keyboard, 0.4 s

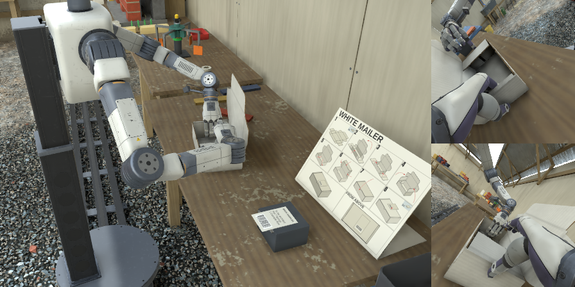R 14 778 1292, -11 79 61, -14 -62 77, 96, tips 15 -11 123, 22 106 124, 4 106 125, -12 107 122, -28 105 102. L -25 864 1507, 0 100 -1, -6 1 100, 3, tips 15 -33 123, 20 -52 125, 4 -51 124, -12 -57 120, -27 -49 109. Base. Camera 883, 0 52 86, 100 -1 0

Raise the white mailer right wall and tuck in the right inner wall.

R> d1 f5 s6 x14 thumb 0 -1 -1 index -1 -21 1 middle 0 -21 1 ring 0 -20 0 little 1 -16 7 L> x3
